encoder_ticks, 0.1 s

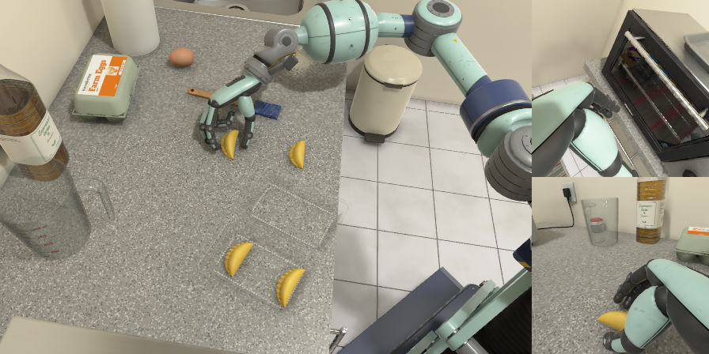R joints 85 117 -85 97 127 -44 2, 366 -632 927, 34 50 -79, 89 -45 10, 42, tips 16 19 124, 24 75 125, 6 76 125, -10 40 66. L joints 84 37 -42 99 -100 90 -81, 567 97 1124, 0 -82 -58, -88 -27 39, 96, tips 15 12 123, 21 -106 124, 4 -106 125, -13 -107 122. Torso joints 261. Camera 672 -156 1613, -37 -44 -82, -80 59 5
3016,3379,1076,3148,3498,1546,2072,42,16,19,124,24,75,125,6,76,125,-10,40,66,3000,2475,1575,3179,905,3069,1131,96,15,12,123,21,-106,124,4,-106,125,-13,-107,122,261

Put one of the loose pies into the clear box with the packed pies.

3014,3378,1078,3149,3496,1545,2075,37,14,22,124,24,72,125,6,72,125,-10,40,66,3000,2474,1575,3178,905,3069,1131,96,15,12,123,21,-106,124,4,-106,125,-13,-107,122,261
